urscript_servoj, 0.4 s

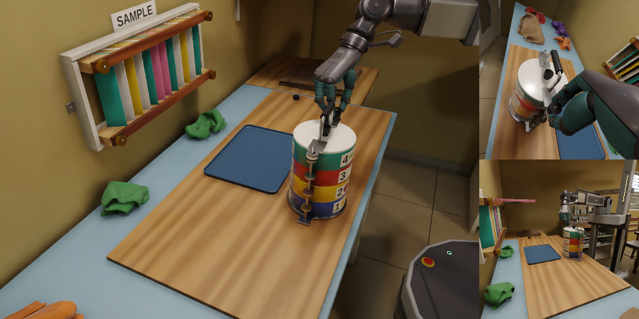R joints 5 93 76 30 -69 -42, 670 46 226, -8 11 -99, 83 56 0, 22, tips 15 29 122, 24 65 123, 6 66 123, -9 31 79, -18 33 70. Torso joints 694. Base. Camera 817 840 640, 8 -81 -58, -100 -9 -2
servoj([0.0915, 1.6229, 0.076, 0.5172, -1.2104, -0.7280])
rq_move(196)
set_thumb([0.015, 0.029, 0.122])
set_index([0.024, 0.065, 0.123])
set_middle([0.006, 0.066, 0.123])
set_ring([-0.009, 0.031, 0.079])
set_little([-0.018, 0.033, 0.070])
set_torso([0.694])
set_base([0.000, 0.000, 0.0000])

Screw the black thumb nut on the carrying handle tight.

servoj([0.0076, 1.6268, 0.034, 0.1838, -1.0020, -0.0763])
rq_move(250)
set_thumb([0.017, 0.047, 0.116])
set_index([0.022, 0.054, 0.120])
set_middle([0.005, 0.058, 0.120])
set_ring([-0.008, 0.030, 0.075])
set_little([-0.017, 0.032, 0.066])
set_base([0.000, 0.000, -0.0001])
